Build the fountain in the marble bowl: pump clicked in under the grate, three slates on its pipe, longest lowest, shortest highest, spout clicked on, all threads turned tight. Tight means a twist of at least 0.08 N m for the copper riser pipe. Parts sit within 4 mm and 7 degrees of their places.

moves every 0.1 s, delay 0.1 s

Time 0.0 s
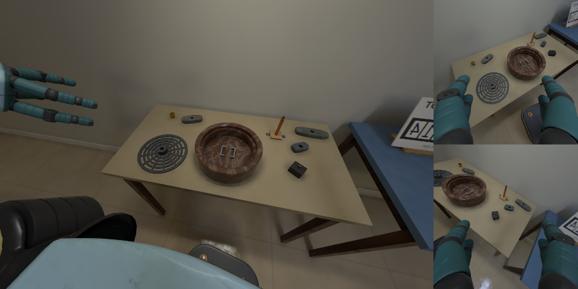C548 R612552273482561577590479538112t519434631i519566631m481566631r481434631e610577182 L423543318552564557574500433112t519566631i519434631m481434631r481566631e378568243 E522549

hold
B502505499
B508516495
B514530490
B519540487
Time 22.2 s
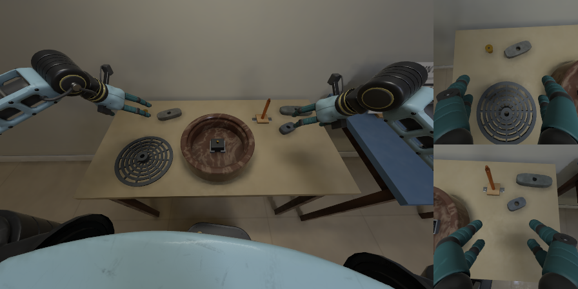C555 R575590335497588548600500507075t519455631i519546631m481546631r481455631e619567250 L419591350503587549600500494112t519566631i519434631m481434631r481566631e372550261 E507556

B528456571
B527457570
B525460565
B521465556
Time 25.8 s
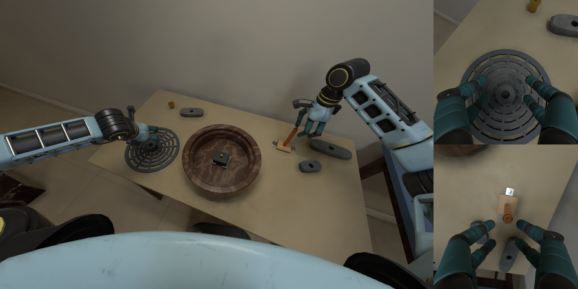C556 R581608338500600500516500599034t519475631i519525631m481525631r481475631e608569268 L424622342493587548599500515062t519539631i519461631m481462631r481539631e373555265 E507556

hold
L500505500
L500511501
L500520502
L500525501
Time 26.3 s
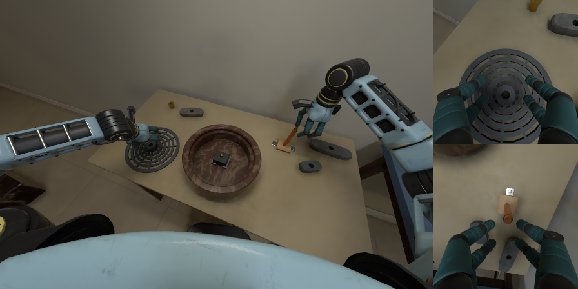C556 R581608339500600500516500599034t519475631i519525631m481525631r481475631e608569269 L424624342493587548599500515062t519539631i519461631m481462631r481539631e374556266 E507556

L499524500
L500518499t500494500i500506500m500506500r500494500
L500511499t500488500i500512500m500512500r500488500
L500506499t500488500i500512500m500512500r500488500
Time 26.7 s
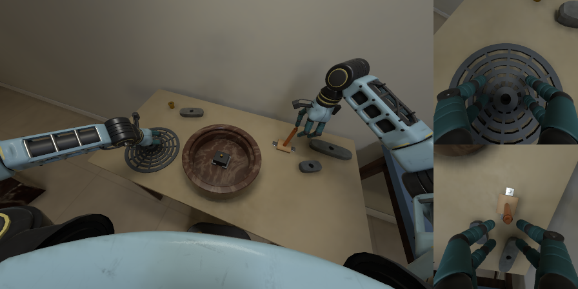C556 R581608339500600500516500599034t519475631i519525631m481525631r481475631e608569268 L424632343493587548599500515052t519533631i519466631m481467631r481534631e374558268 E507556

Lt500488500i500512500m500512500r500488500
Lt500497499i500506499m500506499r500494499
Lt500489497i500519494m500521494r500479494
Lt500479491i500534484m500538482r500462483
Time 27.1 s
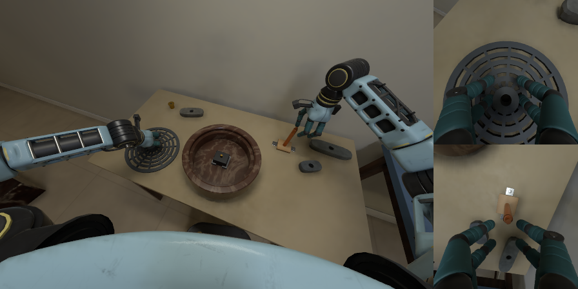C556 R581608339500600500516500599034t519475631i519525631m481525631r481475631e608569269 L424633343493587548599500515032t519524630i519476630m481473631r481528631e375558268 E507556

Lt500473486i500540475m500547471r500453472
Lt500483491i500525484m500545474r500455474
Lt500513507i500479510m500505501r500494501
Lt500514507i500478510r500493501
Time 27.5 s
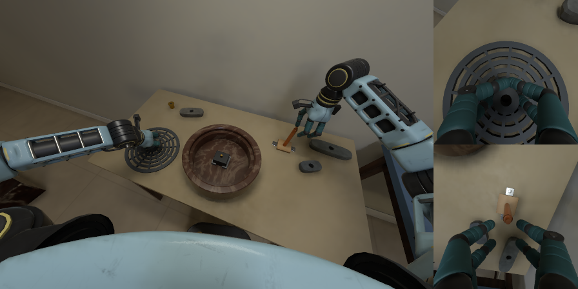C556 R581608339500600500516500599034t519475631i519525631m481525631r481475631e608569269 L424633343493587548599500515000t519510626i519498623m481474631r481527631e375558268 E507556

Lm500507500r500492500
Lm500509499r500490499
Lt500501500i500496501m500510499r500489498
Lm500512498r500488498
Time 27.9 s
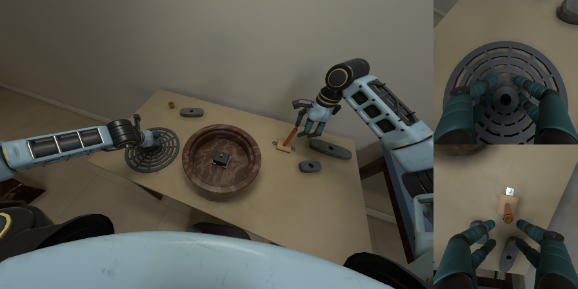C556 R581608339500600500516500599034t519475631i519525631m481525631r481475631e608569269 L424633343493587548599500515028t519522631i519478631m481472632r481527632e374558268 E507556

L500497500t500499500i500501500m500513498r500487497
L500492500i500501500m500514497r500486497
L500485500m500515497r500485497
L500477499m500516496r500484496
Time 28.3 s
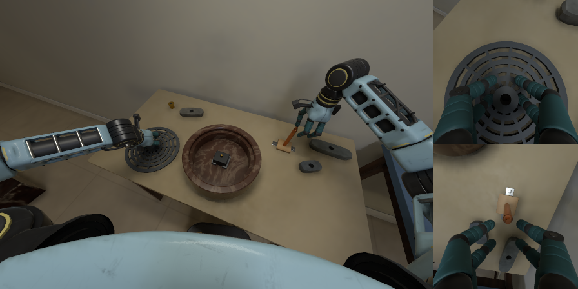C556 R581608338500600500516500599034t519475631i519525631m481525631r481475631e608569268 L424630343493587548599500515027t519521631i519479631m481473633r481527632e374557267 E507556

L500472498m500517496r500483496
L502469499m500518495r500482495
L507463499500502500500m500519495r500481495
L516455499500505500500m500520494r500480494
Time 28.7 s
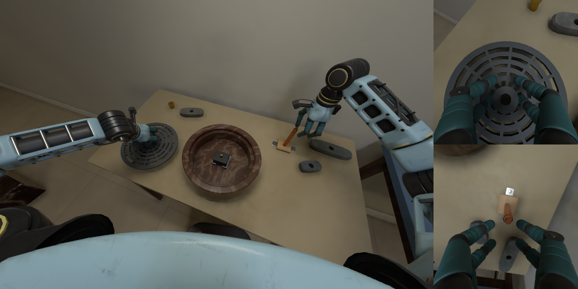C556 R581608338500600500516500599034t519475631i519525631m481525631r481475631e608569268 L425619343493587549599500514027t519521631i519479631m481473633r481527632e374555265 E507556

L528450497500508500500m500521494r500479494
L541450496500512500500m500522493r500479493
L552456494500515500500m500523492r500478493e510496528
L560464492500518500500m500524492r500477492
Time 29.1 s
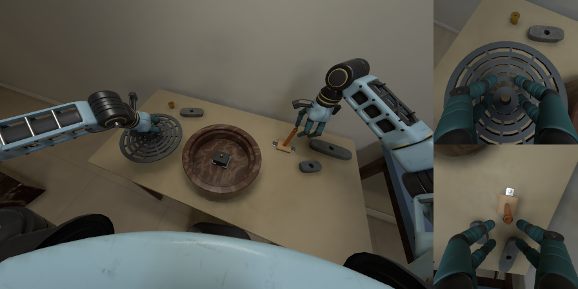C556 R581608339500600500516500599034t519475631i519525631m481525631r481475631e608569269 L439604341500587549600500500027t519521631i519479631m481473632r481527632e375553270 E507556

L564473490500520500500m500525491r500476492
L567480488500521500500r500475491
L568486486500521500500m500526490
L569492484500521500500m500527490r500474490
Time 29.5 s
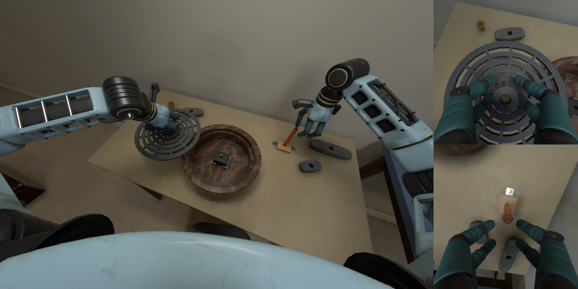C556 R581608338500600500516500599034t519475631i519525631m481525631r481475631e608569268 L458598338510587548598500479027t519521631i519479631m481473632r481527632e382554283 E507556

L569497481500521500500m500528489r500473490e533502541
L568501479500521499500r500472489
L567506478500521499500m500529488r500471489
L565511476500521499500m500530488r500470488
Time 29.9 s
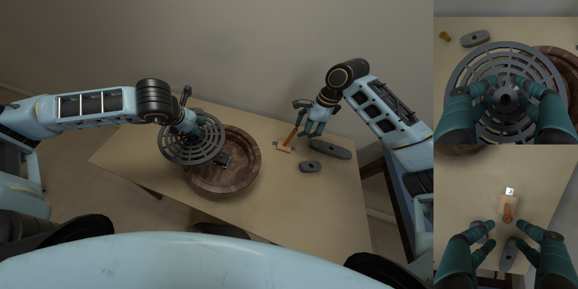C556 R581608338500600500516500599034t519475631i519525631m481525631r481475631e608569268 L484598331522587544589501454027t519521631i519479631m481474632r481527632e394555296 E507556

L560516477500520499500m500531487
L552520478500517499500r500469487
L540520482500513499500m500532486r500468486
L525519487500509499500m500533486
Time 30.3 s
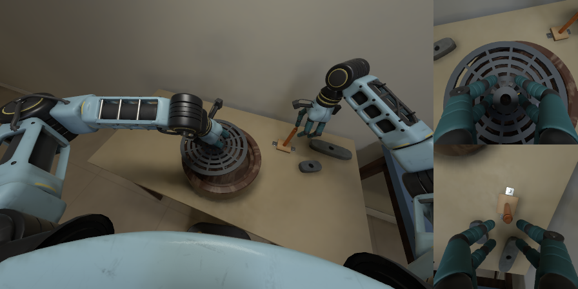C556 R581608338500600500516500599034t519475631i519525631m481525631r481475631e608569268 L500604324529587539579501439027t519521631i519479631m481474632r481526632e407559304 E507556

L513515492m500534485r500467485
L505510496r500466485
L501505498500501500500m500535484r500466484
L500502499m500536483r500465484
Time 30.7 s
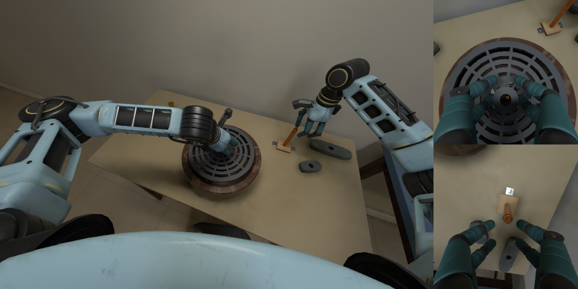C556 R581608338500600500516500599034t519475631i519525631m481525631r481475631e608569268 L504608323532587538577500436027t519521631i519479631m481474632r481526632e410561305 E507556

Lr500464483
Lm500537482
Lr500463482
Lm500538482r500462482
hold
Lm500539481r500461481
hold
Lm500540481r500460481
Lm500540480
Lm500541480r500459480
L499499498
L497501496
L495503494
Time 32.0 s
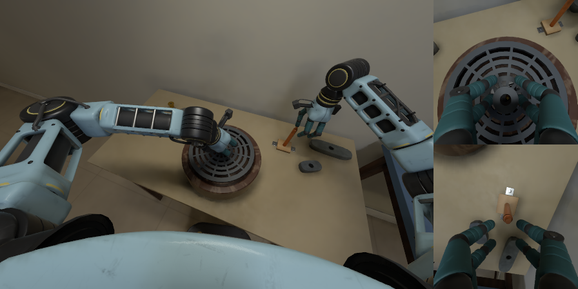C556 R581608338500600500516500599034t519475631i519525631m481525631r481475631e608569268 L504609322532587538576500436027t519521631i519479631m481474632r481526632e410561305 E507556

L495508494
L497511496
L498513498
L499513498
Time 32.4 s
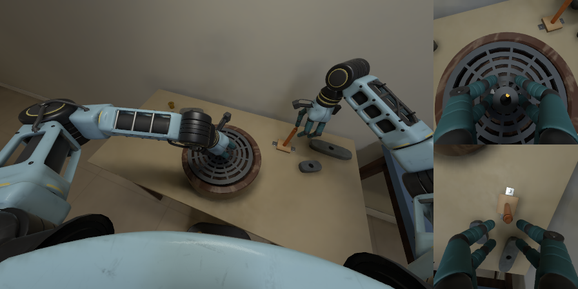C556 R581608338500600500516500599034t519475631i519525631m481525631r481475631e608569268 L503611321531587538576501436027t519521631i519479631m481474632r481526632e409563305 E507556

L499511499m500541480
L499510499
L499510499499500500500
hold
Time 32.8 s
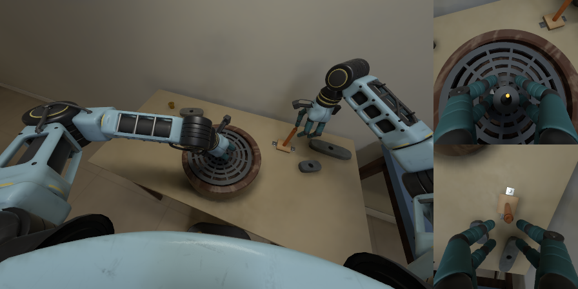C555 R581609339500600500516500599034t519475631i519525631m481525631r481475631e608570269 L503613322531587538576501436027t519521631i519479631m481475632r481527632e409564305 E507556

hold
hold
L498504499
L498500499
L498497499
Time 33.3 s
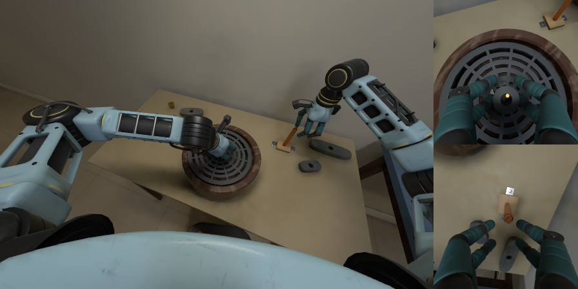C556 R581609339500600500516500599034t519475631i519525631m481525631r481475631e607570269 L503613321531587538577501436027t519521631i519479631m481475632r481527632e409563305 E507556

L499494499
L499493499
L499493499
hold
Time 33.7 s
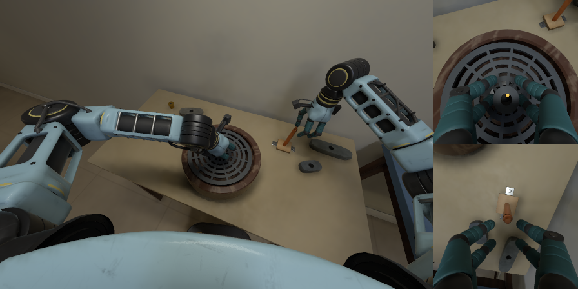C556 R581608338500600500516500599034t519475631i519525631m481525631r481475631e608569268 L503611321531587538577501436027t519521631i519479631m481475632r481527632e409563305 E507556

L499497499
hold
hold
hold
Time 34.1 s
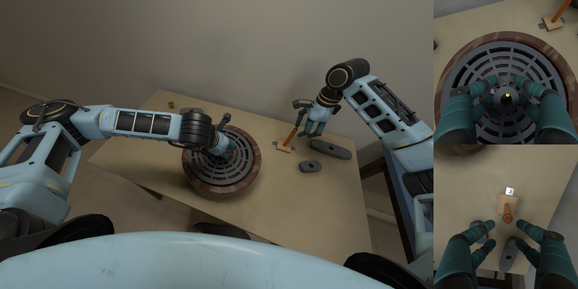C556 R581608338500600500516500599034t519475631i519525631m481525631r481475631e608569268 L503611321531587538576500436027t519521631i519479631m481474632r481527632e409562305 E507556

hold
hold
L499497499500500497500
L499497499501500495500
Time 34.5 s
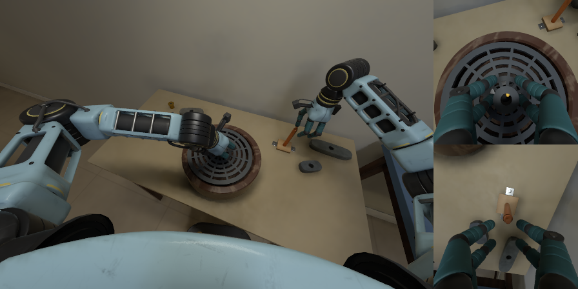C556 R581608338500600500516500599034t519475631i519525631m481525631r481475631e608569268 L503611321531587538576500436027t519521631i519479631m481474632r481527632e409563304 E507556

L499501499501500495500
L499508499
L500511499e499503499
L500512499
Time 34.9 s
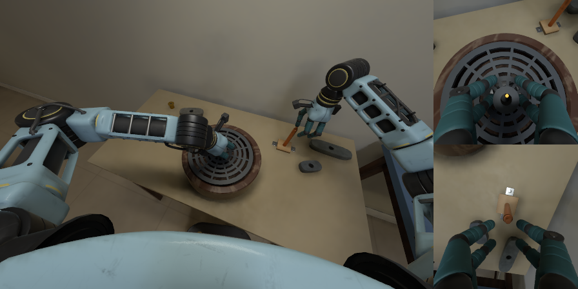C556 R581608338500600500516500599034t519475631i519525631m481525631r481475631e608569268 L503612321536585538576497435027t519521631i519479631m481474632r481527632e407564303 E507556

L500509499
L499507499
hold
hold
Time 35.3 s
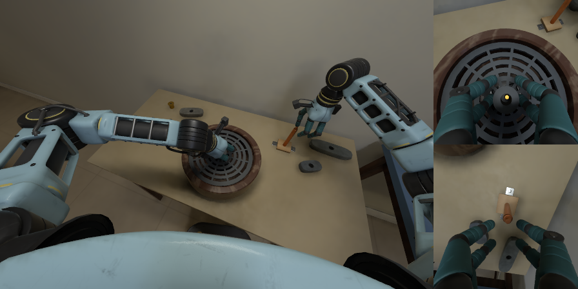C556 R581608338500600500516500599034t519475631i519525631m481525631r481475631e608569268 L503615321536585538576497435027t519521631i519479631m481474632r481527632e407564303 E507556

hold
Lt500507500i500493500m500535483r500464482
L499501499t500517500i500482500m500525488r500474488
Lt500516500m500523489r500476489
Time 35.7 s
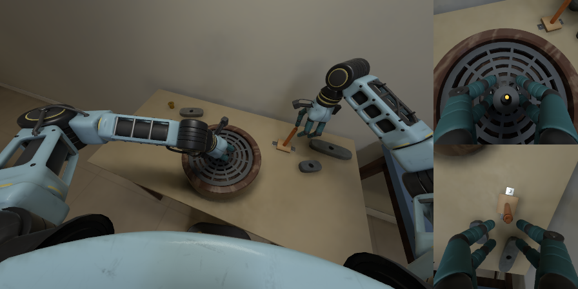C556 R581608338500600500516500599034t519475631i519525631m481525631r481475631e608569269 L503615321536585538576497436040t519529631i519472631m481474631r481527631e407564303 E507556

Li500489500m500521491r500478490
Lm500519492r500480492
Lm500517494r500482493
Lm500515495r500484495
Lm500513496r500486496
Lm500511497r500488497
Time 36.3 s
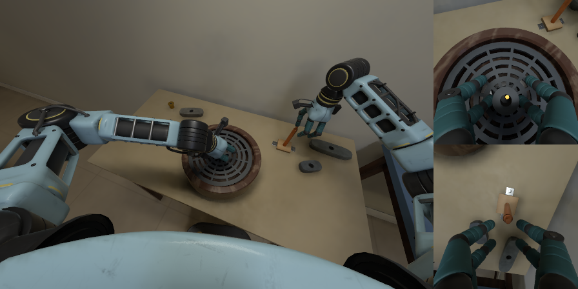C556 R581608338500600500516500599034t519475631i519525631m481525631r481475631e608569268 L503615321536585538576497436061t519539631i519462631m481471630r481529630e407565303 E507556

Lm500509498r500490498
Lm500507498r500492498
Lm500505499r500494499
Lm500503499r500496499
Lm500501500r500498500
Lm500499500r500501500
Lm500497501r500502501
Lm500495501r500504501
Lm500493501r500505501
L498500500m500492501r500508501
hold
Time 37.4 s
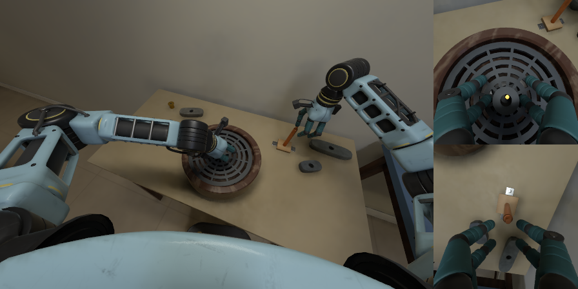C556 R581608338500600500516500599034t519475631i519525631m481525631r481475631e608569268 L503615321536585538576497436061t519539631i519462631m481465631r481534631e407564303 E507556

Lr500505500
Lm500497500
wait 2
R497505500 L500494499m500498500
R495512501 L499489499
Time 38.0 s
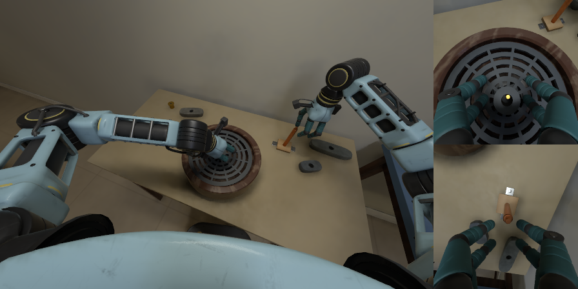C556 R581608338500600500516500599034t519475631i519525631m481525631r481475631e608570268 L502615321536585538576497436061t519539631i519462631m481461631r481538631e406564303 E507556

R494522502 L497484500m500499500
R495528502 L493482502500499500500m500501500
R496527501501500500500 L482480507500496500500m500501500
R498521500t500506500i500494500m500494500r500506500 L468479512500493500500
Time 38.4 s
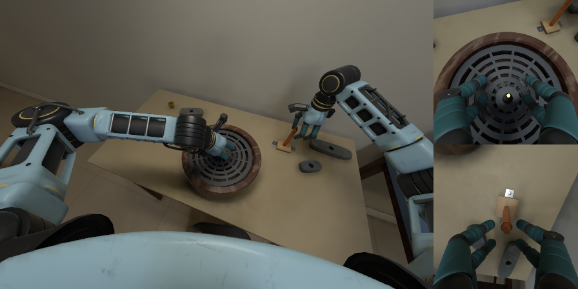C556 R580616339500600499516501599034t519475631i519525631m481525631r481475631e606573269 L501610322535585539577497436061t519539631i519462631m481461631r481539631e404562302 E507556

R499512499t500512500i500488500m500488500r500512500e500501499 L454479518499490501500
R499507499t500512500i500488500m500488500r500512500 L445479522499488501500
Rt500504499i500494498m500494498r500506498 L441479524499487501500
R499501499t500514494i500479491m500479491r500521491 L439480524500487502500
